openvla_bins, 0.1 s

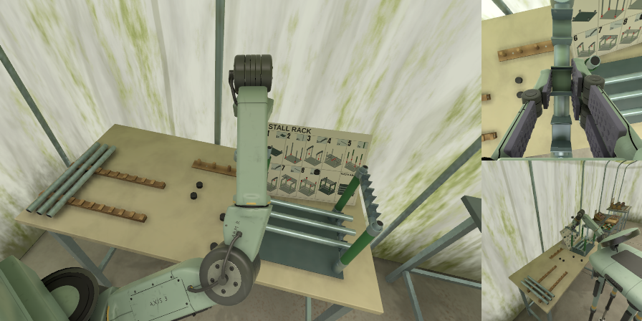R 37 -88 674, 6 31 95, 91 37 -17, 21. Base. Camera 781, 9 -71 -70

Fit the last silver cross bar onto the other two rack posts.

128 128 128 128 128 128 0 123 127 122
